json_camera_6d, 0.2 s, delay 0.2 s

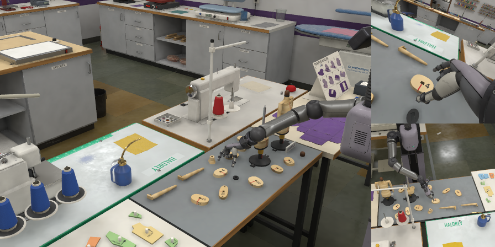R 192 182 1864, -36 93 3, -72 -30 63, 48, tips 12 -2 105, 12 81 105, 5 37 62, -8 34 55. Base. Camera 1795, 0 -90 -43
{"arm": {"position": [0.192, 0.182, 1.864], "rotation": [-0.596, -0.206, -0.776, -0.717, -0.298, 0.630], "gripper": 0.048, "thumb": [0.012, -0.002, 0.105], "index": [0.012, 0.081, 0.105], "middle": [0.005, 0.037, 0.062], "ring": [-0.008, 0.034, 0.055]}, "base": [0.000, 0.000, 0.000]}

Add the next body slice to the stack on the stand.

{"arm": {"position": [0.171, 0.202, 1.871], "rotation": [-0.595, -0.216, -0.774, -0.711, -0.308, 0.632], "gripper": 0.048, "thumb": [0.012, -0.002, 0.105], "index": [0.012, 0.081, 0.105], "middle": [0.005, 0.036, 0.063], "ring": [-0.008, 0.034, 0.055]}, "base": [0.000, 0.000, 0.000]}
